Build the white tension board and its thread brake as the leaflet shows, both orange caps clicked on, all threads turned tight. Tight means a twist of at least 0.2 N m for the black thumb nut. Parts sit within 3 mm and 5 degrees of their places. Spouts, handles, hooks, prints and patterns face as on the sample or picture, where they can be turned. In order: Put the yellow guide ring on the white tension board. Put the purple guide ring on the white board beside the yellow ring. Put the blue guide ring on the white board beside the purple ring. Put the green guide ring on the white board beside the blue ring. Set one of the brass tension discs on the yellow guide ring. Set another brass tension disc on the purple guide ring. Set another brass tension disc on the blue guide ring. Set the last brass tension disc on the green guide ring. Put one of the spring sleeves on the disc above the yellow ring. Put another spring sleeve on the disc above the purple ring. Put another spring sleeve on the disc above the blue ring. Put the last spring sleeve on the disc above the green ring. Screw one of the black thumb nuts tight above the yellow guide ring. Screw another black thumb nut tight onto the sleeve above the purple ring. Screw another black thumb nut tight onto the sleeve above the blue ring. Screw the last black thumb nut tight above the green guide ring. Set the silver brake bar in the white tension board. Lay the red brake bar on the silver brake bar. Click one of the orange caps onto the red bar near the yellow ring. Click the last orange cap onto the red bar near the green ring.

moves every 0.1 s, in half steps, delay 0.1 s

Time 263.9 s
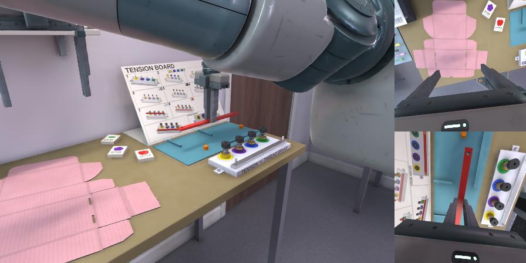C520 R521572470499600501567501426018e602509502 L432529374500600500580500560128e442475290

R613500409
R613502407
R613506407
R612512410
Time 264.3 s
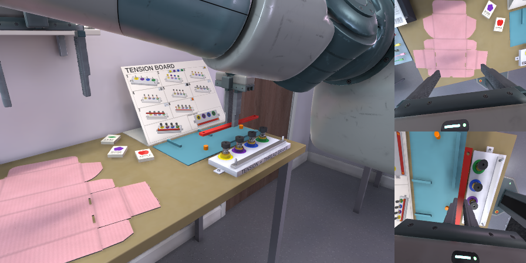C520 R539572455499600501567502426018e609510505 L432529374500600500580500560128e442475290

R603526416499498497500
R590540428
R562548451
R534544473
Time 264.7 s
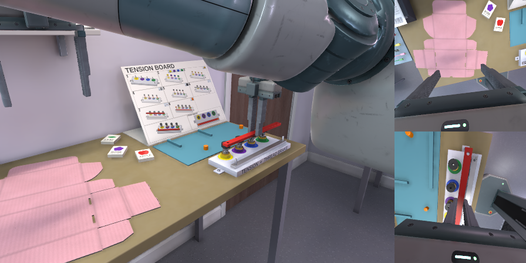C520 R555577442500600501568501427018e612515504 L432529374500600500580500560128e442475290

R513530490498500499500
hold
hold
hold
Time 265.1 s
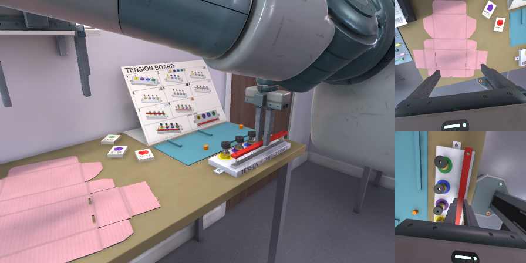C520 R558582440500600500568500427018e613519504 L432529374500600500580500560128e442475290

hold
R503504499
R503510499500498500500
R503518499
R501524498
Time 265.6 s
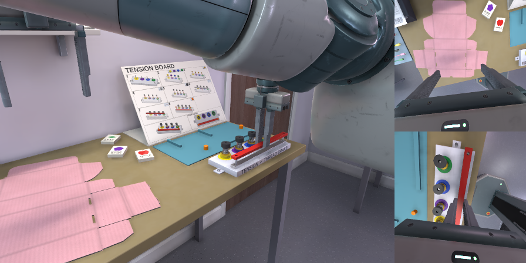C520 R558583440500600500569500427018e613520504 L432529374500600500580500560128e442475290

R501526498
R503524499
hold
hold
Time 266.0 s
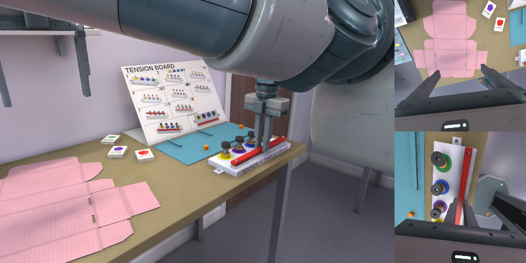C520 R558587440500600500569500427018e614523503 L432529374500600500580500560128e442475290

R503500499
hold
hold
R503500499500500500511
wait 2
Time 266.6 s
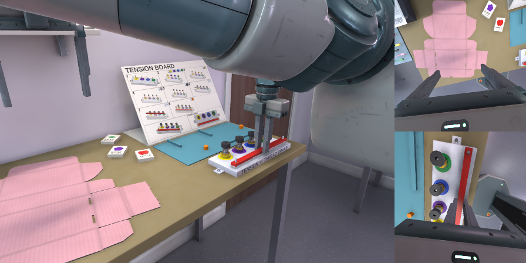C520 R558588440500600500569500427026e614523503 L432529374500600500580500560128e442475290

hold
R502490501
R502476501
R492450503500494500500e487460506
R477426508500482500500e477434508
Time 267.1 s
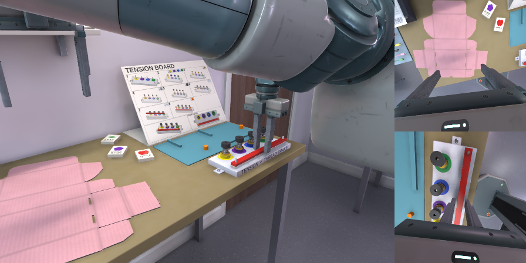C520 R558587440500600500569500427029e614522503 L432529374500600500580500560128e442475290

R447418520500472500500e466430506
R412432533500466500500e451442498
R386458544500464500500e442464490
R371480551500464500500e430480481
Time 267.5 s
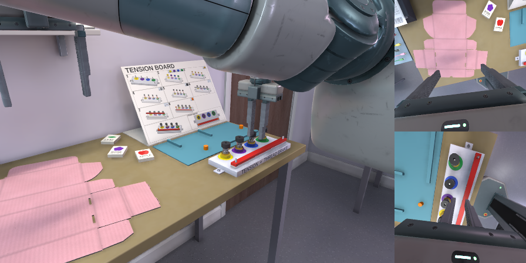C520 R550575443500600500577500437029e609512504 L432529374500600500580500560128e442475290

R366498553499464502500e431488480
R366512553501464503500e427500474
R376534549501464503500e430514471
R395560543501464503500e439530470
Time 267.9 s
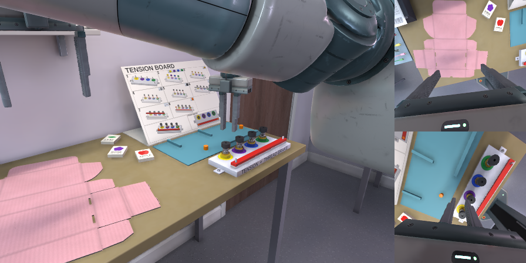C520 R528574451501600499589499454029e597509501 L432529374500600500580500560128e442475290

R424574531501464503500
R456572519501464503500
R481550510501470503500
R497528503501480503500
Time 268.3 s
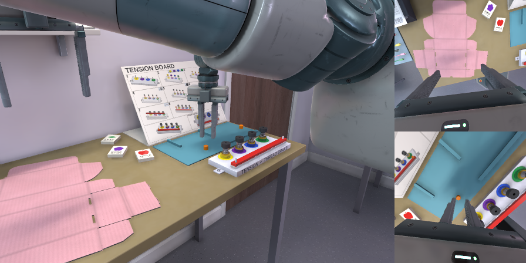C520 R513584457501600499596499473029e589514496 L432529374500600500580500560128e442474290

hold
hold
hold
hold
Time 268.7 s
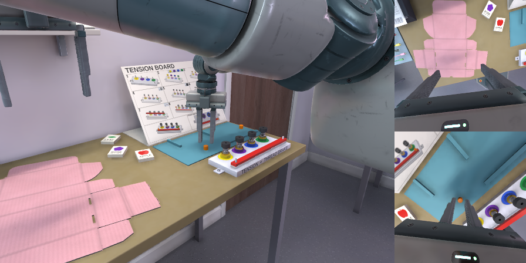C520 R513587457500600500598500482029e589516496 L432529374500600500580500560128e442474290

hold
R503498499
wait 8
R503510499
R503520499
R503530499
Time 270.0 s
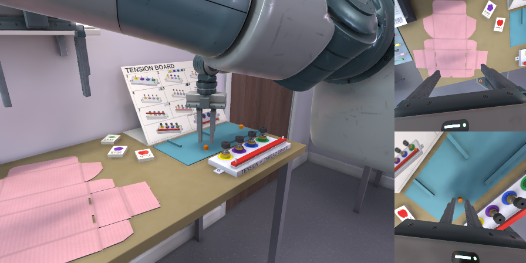C520 R513588457500600500598500482029e589516496 L432529374500600500580500560128e442474290

R503528499
R503520499
R503510499
hold
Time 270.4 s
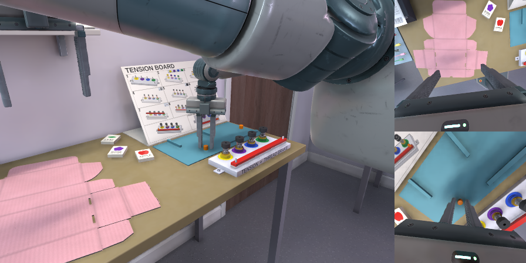C520 R513593457500600500598500482029e589519495 L432529374500600500580500560128e442474290

R503500499502500501471
hold
hold
R502498501
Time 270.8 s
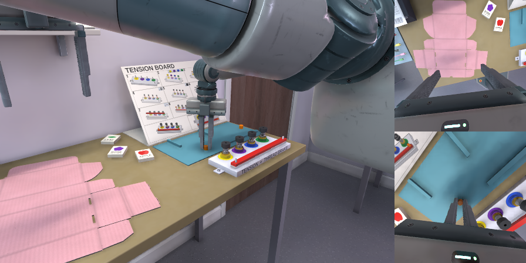C520 R513593457500600500598500482016e588519495 L432529374500600500580500560128e442474290

R502496501
R502484501
R503466499
R505432491500498500500
R512406479498494499500
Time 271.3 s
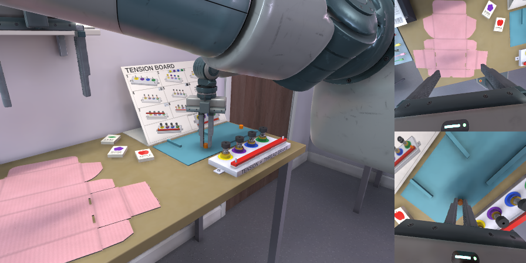C520 R513589457500600501598500482016e588516496 L432529374500600500580500560128e442474290

R528398451498490499500
R542408424498488499500
R557436398500488500500
R565462382501490498500
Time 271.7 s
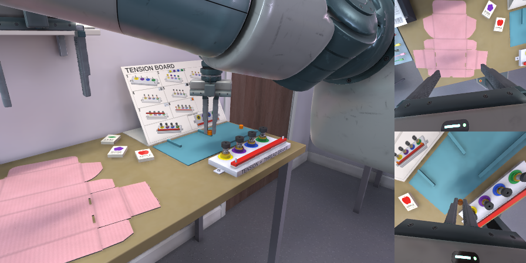C520 R518573447499600500599501488016e587508496 L432529374500600500580500560128e442474290

R570486375501490498500
R569502372499490497500
R564524383498488499500
R557540398498488499500
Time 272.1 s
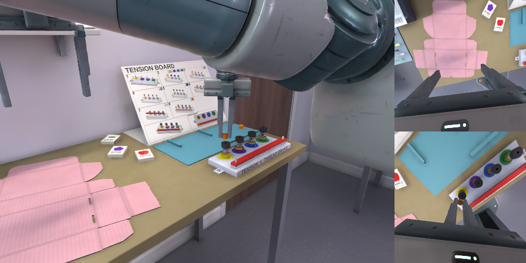C520 R529573426500600501600500494016e581509493 L432529374500600500580500560128e442474290

R539548432498488499500
R523546464498490499500
R510532487
hold
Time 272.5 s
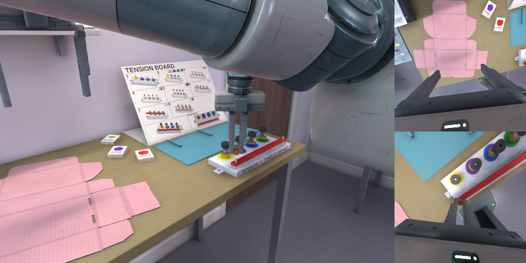C520 R533580418500600500600500500016e578515490 L432529374500600500580500560128e442474290

hold
hold
hold
R503504499
R503510499
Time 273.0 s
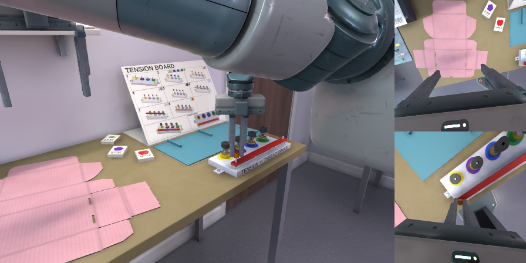C520 R534581417500600500600500500016e578516490 L432529374500600500580500560128e442474290

R503518499
R503522499
R503524499
R503524499
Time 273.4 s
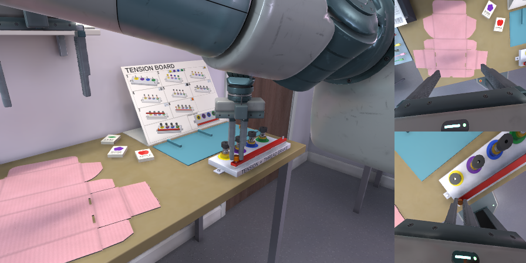C520 R534584417500600500600500500016e578518490 L432529374500600500580500560128e442474290

R501522498
R502526501
hold
R502526501
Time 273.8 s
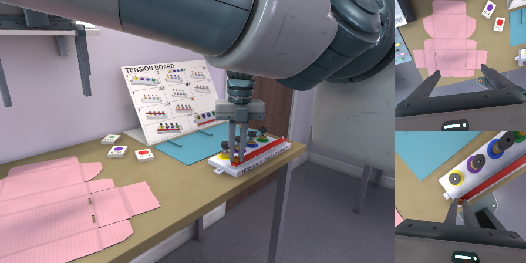C520 R534585417500600500600500500016e578519489 L432529374500600500580500560128e442474290

hold
hold
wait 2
R502514501
R502506501
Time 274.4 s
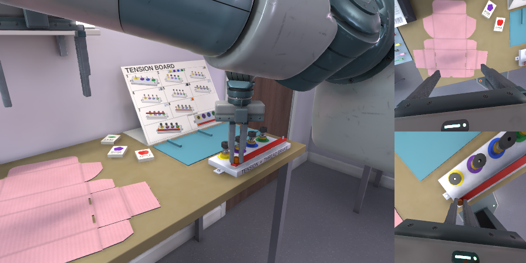C520 R534586417500600500600500500016e578519489 L432529374500600500580500560128e442474290

R502500501
R502494501
hold
hold
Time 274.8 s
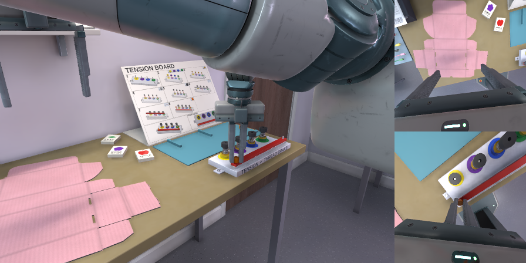C520 R534586417500600500600500500016e578519489 L432529374500600500580500560128e442474290

hold
R502494501502500501512
hold
R503494499
hold
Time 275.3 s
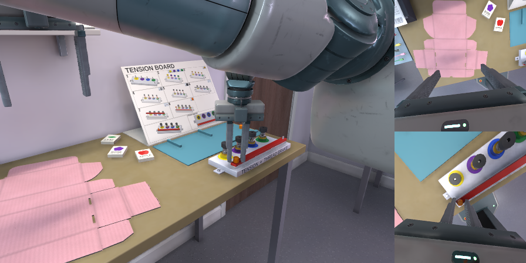C520 R533585418500600500600500500028e578519489 L432529374500600500580500560128e442474290

R503492499500498500500
R503478499500496500500
R506458513499492502500
R510436536499490502500
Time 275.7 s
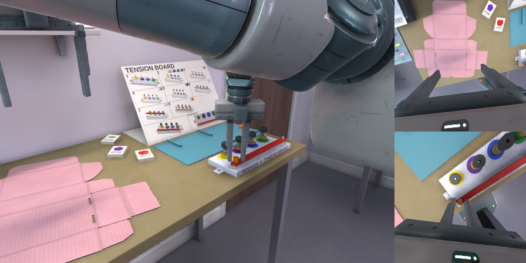C520 R533583417500600500600500501028e578517490 L432529374500600500580500560128e442474290

R517434573500490500500
R523446606500490500500
R530468627500492500500
R533484637500492500500
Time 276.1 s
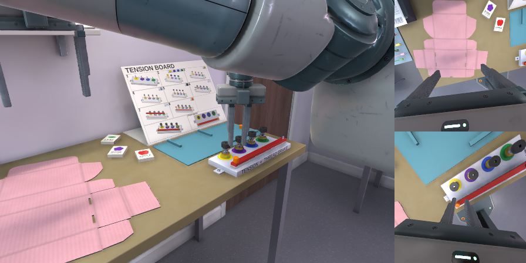C520 R535574427500600500600500506028e585510495 L432529374500600500580500560128e442474290

R534494640500492500500
R531498641501490498500
R531498641500490500500e612482531
R531498641502490501500e603484523
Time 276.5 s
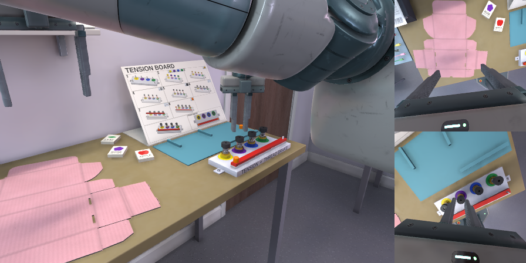C520 R540573450500600500599500511028e606508504 L432529374500600500580500560128e442474290

R531498641502490501500
R533498642502490501500
R531500641500490500500
R531502641502492501500
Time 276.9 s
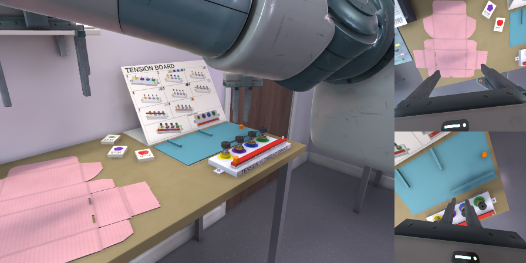C520 R545572476500600500598500518028e626505508 L432529374500600500580500560128e442475290

R531510641502492501500
R532520639502490501500
R529538629502490501500
R526560611503490499500
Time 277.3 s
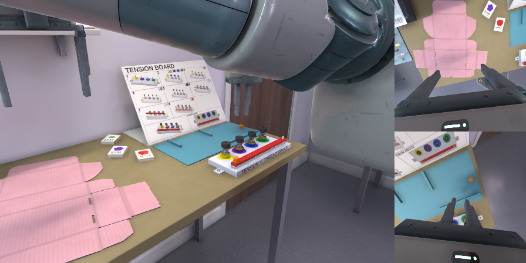C520 R549574496500600499597500522028e634506508 L432529374500600500580500560128e442475290

R519570583503490499500
R513564550502490501500
R507546522
R504524506502496501500
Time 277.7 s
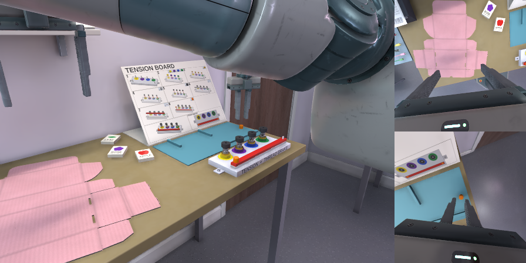C520 R553585512500600499596500529028e638511507 L432529374500600500580500560128e442475290

hold
hold
hold
R501510498
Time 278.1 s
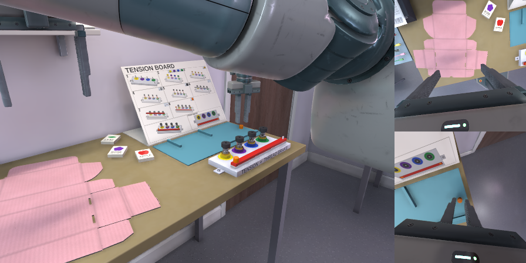C520 R553587513500600500595500530028e638512507 L432529374500600500580500560128e442475290

R501520498
R501530496
R501528498
R501520498
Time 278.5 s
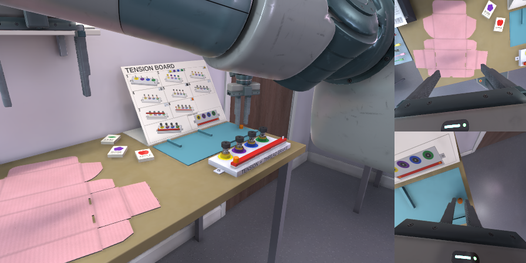C520 R553591513500600500595500530028e637514507 L432529374500600500580500560128e442475290

R503510499
hold
R503500499500500500473
hold
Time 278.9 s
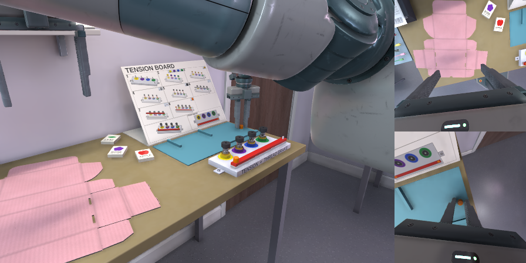C520 R553593512500600500595500530028e637514507 L432529374500600500580500560128e442475290

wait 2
R503496499
R503484499
R503466499
R507432492500496500500e507462505
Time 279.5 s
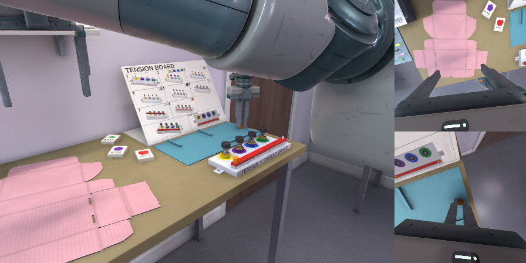C520 R553592512500600500595500530016e637514507 L432529374500600500580500560128e442475290

R514406480500492500500e513452505
R530398451500490500500e528444505
R547410424500490500500
R561438397500490500500
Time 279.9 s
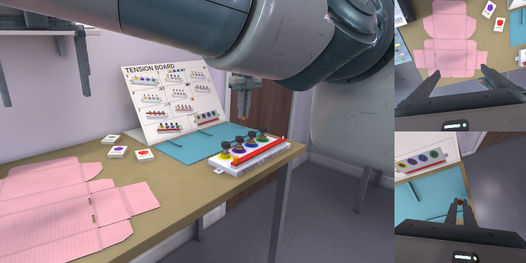C520 R554580510500600500594500533016e640507508 L432529374500600500580500560128e442475290

R571462384498488499500
R576482377498488499500
R577494373496488499500
R577504373498488499500
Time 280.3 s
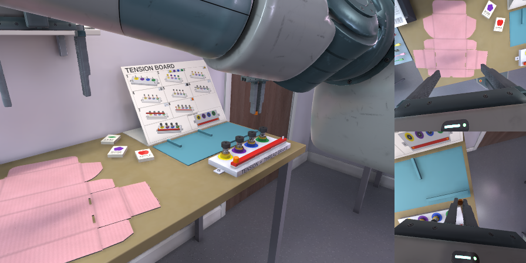C520 R564571492499600501592500539016e649503507 L432529374500600500580500560128e442475290

R577512373498488499500e528506494
R572526382498488499500
R562540395496490499500
R543548429496490499500
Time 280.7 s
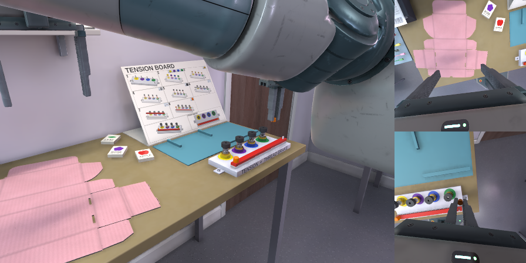C520 R577573472499600501589500545016e654504506 L432529374500600500580500560128e442475290

R523546462498490499500
R510532487
hold
R503504497500498500500
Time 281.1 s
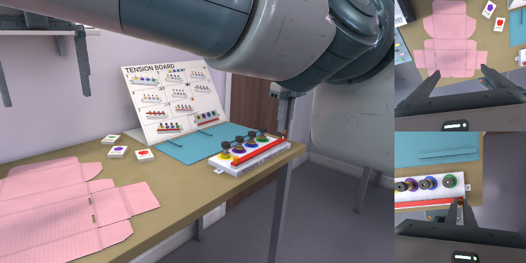C520 R582581463500600500587500550016e655510506 L432529374500600500580500560128e442475290

hold
R503500499
hold
R500502500
